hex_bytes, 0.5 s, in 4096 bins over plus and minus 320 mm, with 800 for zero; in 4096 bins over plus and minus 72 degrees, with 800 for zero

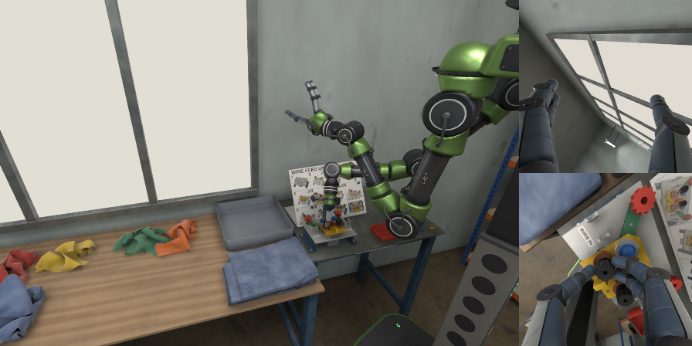R 303 788 1049, -1 100 1, 18 -1 98, 22, tips 0 -22 146, 12 17 146, -12 18 147. L 146 235 1066, -58 -62 53, -46 79 41, 126, tips 0 75 145, 12 -74 147, -12 -74 147. Base. Camera 924, 0 45 89, 100 1 0

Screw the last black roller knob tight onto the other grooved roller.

7FA8017FF8017FFD35F948008617D58007BD7E68007B67E07FF801800800800800000800800800800800800800800800800800800
